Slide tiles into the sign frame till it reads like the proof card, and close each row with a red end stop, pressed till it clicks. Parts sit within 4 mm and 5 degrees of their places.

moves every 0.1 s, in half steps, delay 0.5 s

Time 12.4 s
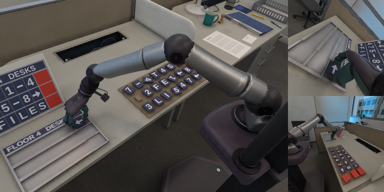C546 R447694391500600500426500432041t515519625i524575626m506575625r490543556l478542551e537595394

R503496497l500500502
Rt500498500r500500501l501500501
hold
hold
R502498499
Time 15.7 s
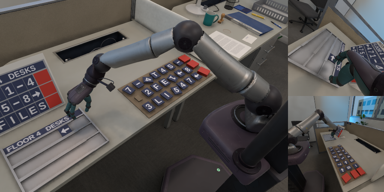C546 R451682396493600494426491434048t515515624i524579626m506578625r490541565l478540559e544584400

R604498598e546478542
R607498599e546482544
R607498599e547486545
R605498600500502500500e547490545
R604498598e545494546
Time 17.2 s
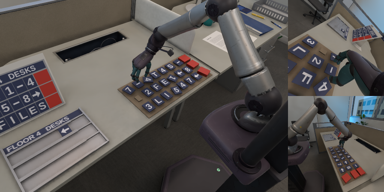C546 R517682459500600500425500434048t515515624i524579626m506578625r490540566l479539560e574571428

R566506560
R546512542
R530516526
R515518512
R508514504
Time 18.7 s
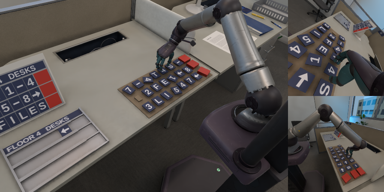C546 R548686489500600500424500435048t515515624i524579626m506578625r490540566l479539560e587581444

R501508497
hold
R502500499
hold
hold
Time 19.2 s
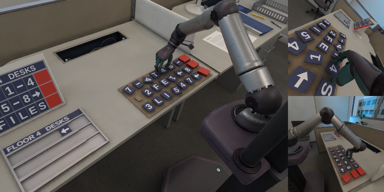C546 R547692490500600500423500436048t515515624i524579626m506578625r490540566l479539560e587585446

hold
Rt500505500i500495500m500495500
hold
Rt500505500i500495500m500495500
Rt500506499m500497499
Rt501520496i499491498m500492497r500500497l500500498
Rt502531491i498486496m500487495
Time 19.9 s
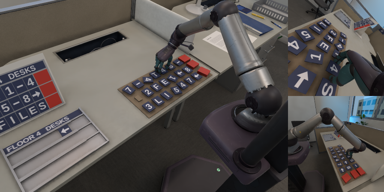C546 R547693490500600500423500436048t515515624i524579626m506578625r490540566l479539560e587585446

R499498498t502527493i498487497l501500497
Rt502525493m499487496r500500497l501501497
R499492498t502523494i499488498m499488497
R501480497t502520495i499490498m500490497r500500497l500500498
R492468490t502518496i500491498m500491498r500500497l500500498e490478484
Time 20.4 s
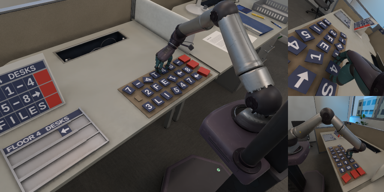C546 R547693490500600500423500436040t515519624i524574626m506574625r490540566l479539559e587585446

R477458474t501515497i500492499m500492498l500500498
R455456454t501514497r500501497l500501498
R434462434t501513498i499493499m500493498l500501498
R420472417t501512498
R408484408500498500500r499501499l500501499
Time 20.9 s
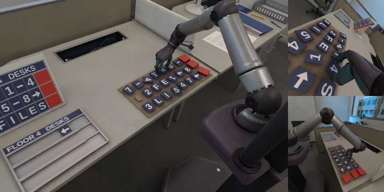C546 R547692490500600500423500436039t515520624i523574625m506574625r490540561l479540555e587585446

R404492403t501513498i499494499m500494499r499501499l500501499e456476451
R402496402t501514498i499493499m500493499e453482453
R403498400500498500500r500501499e453486453
R404498401e456488456
R404500401t501513497i500494499m499494498r500501499e456494458
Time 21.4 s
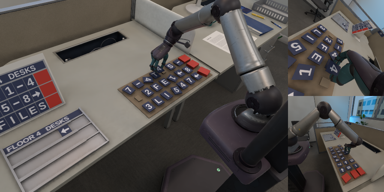C546 R537684480500600500423500436039t515519624i524574625m506574625r491541557l479541552e582577439

R402498402t501512498e456496458
R402498402t501511498i500495499e456500456
R404496401501498502500
R404498401t501513498i499494499
R404496401t500514497
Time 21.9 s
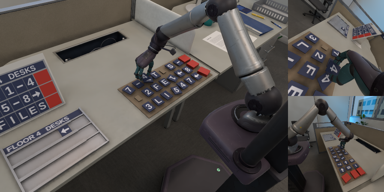C546 R516683460500600500424500435039t515519625i524574625m507574626r490542556l478542551e573572429

R404498401500498500500i499493499
R404498401m500493498e449520449
R404498401t501515497e446524446
R404498401i499492499e448526446
R402496402t501516497m500492498e448530446
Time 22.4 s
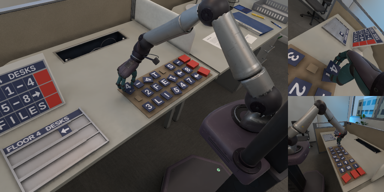C546 R495683439500600500425500434040t516519624i524574625m506574625r490543556l478542551e564572419

R404498401501498502500e448536446
R405498405t501515497e450542445
R410500408e452546446
R420504419e457548453
R435508431t501514498i500493499m500493499e461546460
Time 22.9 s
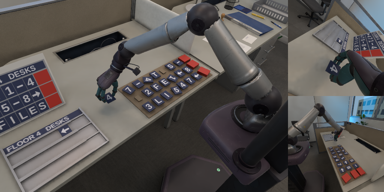C546 R474683418501600500425500434039t515520624i524574625m506574625r490543556l478542551e553576409

R451516449
R467524465t501513498
R483528480t501512498i499494499m500494498
R492524490t501511498i499495499m500495498
R499516496t501509498i499496499
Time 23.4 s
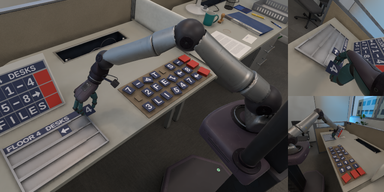C546 R454684399501600500426500433039t515520624i523574626m506574625r490543556l478542551e543584397

Rt501509499m500496499
Rt501510498m500495499
Rt501515497i500493499m500493498
R504498499t501517497m499492498
Ri499492499
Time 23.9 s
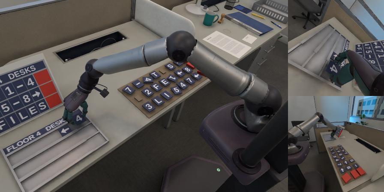C546 R447689391500600500426500433039t515519624i524574626m506574626r490543556l478542551e538592393

R504500499500498500500
R504508499500496500500t501515497m500492498
R506518498500494500500
R506520498t501513498i500493499m500493498
R504518499t501512498m500494498
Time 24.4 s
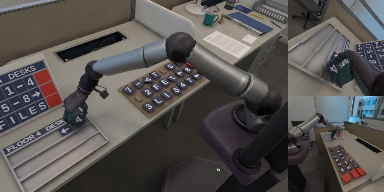C546 R447690391500600500426500433039t515520624i524574625m506574625r490543556l478542551e538592394

R502510499i500494499
R501506502t500512498
R499500503t500511498
Rm500494499
R501498502
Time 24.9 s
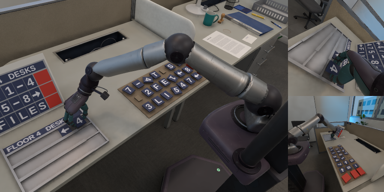C546 R447692391500600500428500431039t515520624i524574626m506574625r490543556l478542551e538594394

R501498502t500513498
hold
hold
Rt500509499i499496500m500496499
R502498499t500503500i500499500m500499500
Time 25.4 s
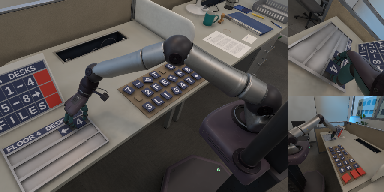C546 R447694391500600500428500431040t515519624i524574625m506574625r490543556l478542551e537596395

Rt500499500i500501500m500501500
Rt500497500i500503500m500503500
Rt500496500i500504500m500504500
hold
hold
Rm500502500
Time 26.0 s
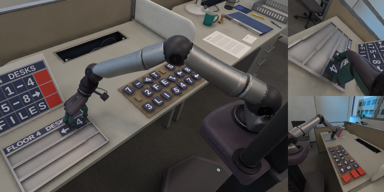C546 R446694391500600500428500431041t516518625i524574626m507574626r490543556l478542551e537596395

hold
hold
R503498497
hold
Rt499498499
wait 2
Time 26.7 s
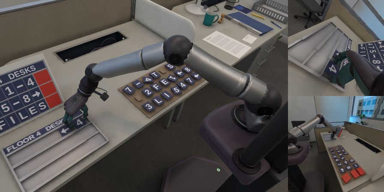C546 R446694391500600500428500431048t516516625i524578626m507579625r490543556l478542551e537596395

R497496492494502506500t500498500
R492494482489504512500
R480492471486504515500t500500501r500499502l500499501
R466492461486502515500
R456496456491500511500t500502500
R453498453r500500502l500500502
R461498460
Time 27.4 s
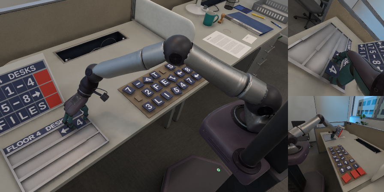C546 R446694390499600498427498431050t515514624i524579626m507579625r490543556l478542551e537596395

R471498470
hold
R493498492
hold
hold
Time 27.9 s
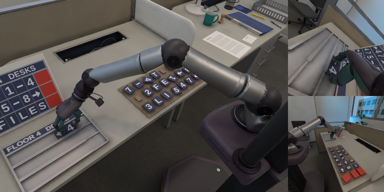C546 R438693382491599491427487433049t515514624i524579626m507579625r490542558l478541553e536600396

hold
R505486503
R511474507t500501501
R523454520500498500500m500499500r500499501l501500501e513458502
R539444535503496497500r500498503l500500502e520444508
R559444556504494494500r500498503e527436516
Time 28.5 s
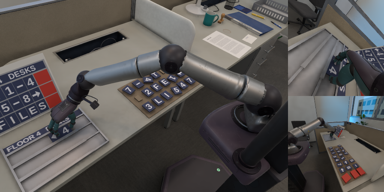C546 R434693379491599491427487433049t515514624i524579626m507579625r490542559l478541554e534603393

R575456574508492491500i499500500r500498503
R587474585509490491500r500500502l500500502
R594486591509490491500r500500502
R597496594509490491500r500501503l501499503
R598498596508490491500t500500499l501498503
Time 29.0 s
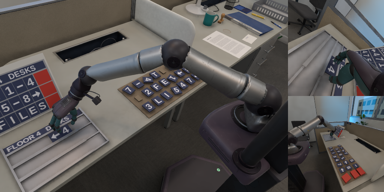C546 R437687381491599492428488432048t515515625i524579626m507578625r490541560l478541554e536597393

R598498596506490494500e535470541
R599498595503488497500e538474544
R599498595501488497500
R599498595499488498500
R598498596499490498500
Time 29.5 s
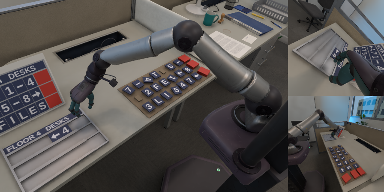C546 R455682399497600498432496427048t515515625i523579626m507578625r490540564l478541557e544585401

R597498594500490500500
R594498593500490500500e536492545
R590500586500490500500
R577504573500492500500
R561508557500494500500
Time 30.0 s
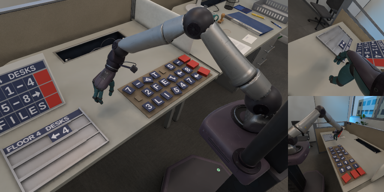C546 R475682420500600500438500422048t515515624i523579626m507578625r490540566l479539560e553578411

R543512540499496498500
R528514527
R515516514499498498500
R508516506
R504510501
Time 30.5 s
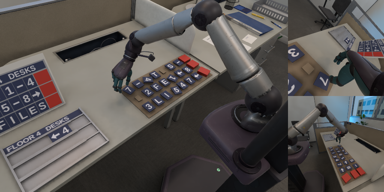C546 R494682439499600500444500417048t515515624i523579626m507578625r490540566l479539560e561576421

hold
hold
hold
R500512500
R500524500501502502500
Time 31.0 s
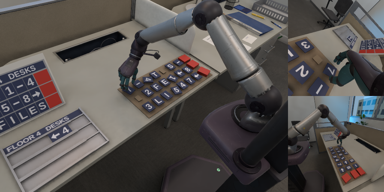C546 R500685445500600499445500416048t515515624i523579626m507578625r490540566l479539560e563579425

R500532500
R502530499
R502522499
R502514499
hold
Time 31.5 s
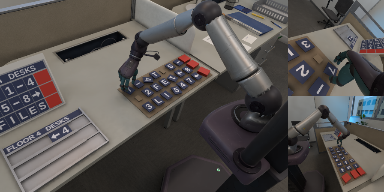C546 R500687445500600500445500416048t515515624i523579626m507578625r490540566l479539560e563579425

hold
hold
Rt500505500i500494500m500495500
hold
Rm500495500
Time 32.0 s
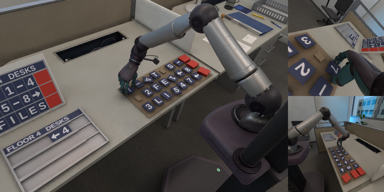C546 R500692445500600500445500417048t515515624i523579626m507578625r490540566l479539560e561582427

R502500499t500505499i500497499m500498499
Rt501518497i499492498m499493498r500501498l500501498
Rt502528493i499487497m499488496r500500497l501500497
Rt502528493i499487497m499487496
R501498497i499485497m500486496r500500497l501501497
R501496497t502523494i499487497m500488496r500500497l501500497
R501486497t502520495i499489498m500489497
R499474496t501517497i499491499m500492498r500500497l500500498
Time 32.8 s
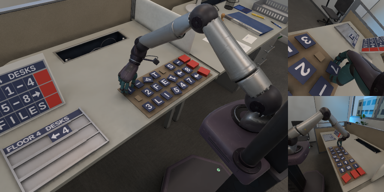C546 R500693445500600500445500417040t515519624i523574625m506574625r490540566l479539559e561583427

R489460485500502500500t501515497i499492499m500493498l500500498e497480478
R472454467500504500500t501513498i499493499m500494499r500501497
R450456445500506500500t501511498i499494499m499495499l500501498
R434466429500508500500t501510499i500495499
R422480419500510500500t501509499m500496499r499501499
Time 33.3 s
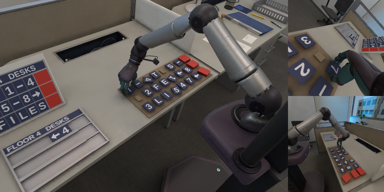C546 R499692445500600500445500417039t515520624i524573625m506573625r491540561l479539555e561582427

R416490412500512500500r499501499l500501499
R414496408500512500500e459506448
R414496407500512500500r500501499
R414496407500512500500
R412496407501512502500
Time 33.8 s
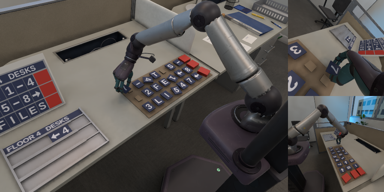C546 R492684437500600500442500418040t515519624i523574626m506574625r491541557l479540552e560578421

R412498407501512502500
R414498407501512502500
R417500410501512502500e457532441
R421500417501512502500
R434506429501510502500
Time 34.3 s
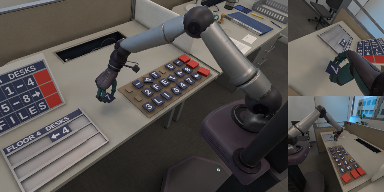C546 R474683418501600500435500424040t515519625i524573625m507574625r490542556l478541551e552579410

R447512444501508502500
R466522461
R478528473
R489526487500502500500
R497522492
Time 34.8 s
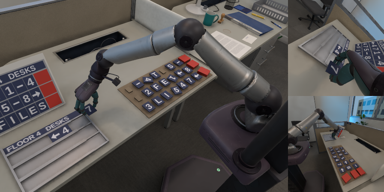C546 R455683399500600500429500430040t515519625i524573625m507574625r490542556l478541551e543585399

hold
hold
hold
hold
R504508499501502502500
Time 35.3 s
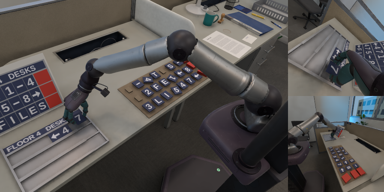C546 R447688391500600500426500432040t515519625i524573625m507574625r490542556l478541551e539591394

R503518497
R503522497
R504520499
R501510502
hold
R499500503
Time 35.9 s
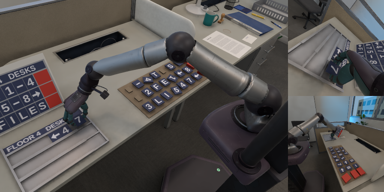C546 R447690391500600500426500433040t515519625i524573625m507574625r490542556l478541551e538592394

R499500504t501511498i499495499r500501499
hold
hold
Rt501512498i499494499m499495499
Rt501513497m499494498
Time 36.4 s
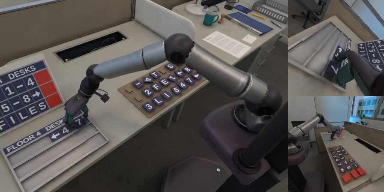C546 R447694391500600500426500433040t515519625i524573625m507574625r490542556l478541551e538594394

Rt501514497i499493499
hold
R502498499t500507499i499497499m500497499
Rt500500501i500501500m500500501
Rt500498500i500502500m500502500
Rt500496500i500504500m500504500
